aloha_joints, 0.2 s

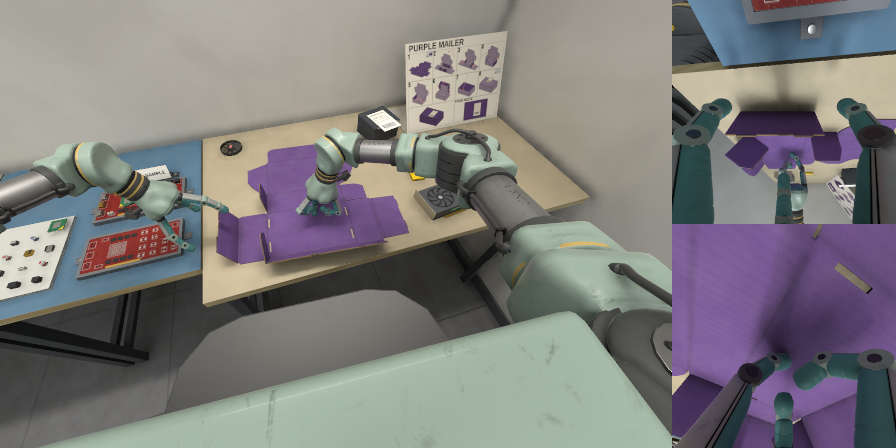R joints 73 20 -94 72 -115 74 31, 561 -55 17, 1 26 -97, -100 1 -1, 10, tips 0 1 146, 16 10 109, -17 9 108. L joints 80 49 -96 81 -88 73 31, 539 241 96, -1 -47 -88, 88 42 -24, 130, tips 0 74 149, 63 -36 149, -63 -36 149. Torso joints 444. Base. Head -13 55. Camera 93 -15 629, 55 -13 -82, -22 -98 0
[1.393, 0.851, -1.681, 1.410, -1.543, 1.283, 0.547, 0.92, 0.000, 0.074, 0.149, 0.063, -0.036, 0.149, -0.063, -0.036, 0.149, 1.268, 0.358, -1.642, 1.265, -1.999, 1.298, 0.540, 0.07, 0.000, 0.001, 0.146, 0.016, 0.010, 0.109, -0.017, 0.009, 0.108, 0.444, 0.000, 0.000, 0.000, -0.221, 0.964]

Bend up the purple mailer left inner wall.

[1.392, 0.847, -1.681, 1.403, -1.541, 1.285, 0.542, 0.62, 0.000, 0.050, 0.152, 0.044, -0.025, 0.152, -0.044, -0.025, 0.152, 1.249, 0.348, -1.645, 1.243, -2.000, 1.286, 0.537, 0.15, 0.000, -0.018, 0.155, 0.017, 0.009, 0.109, -0.017, 0.010, 0.109, 0.444, 0.000, 0.000, 0.000, -0.219, 0.963]
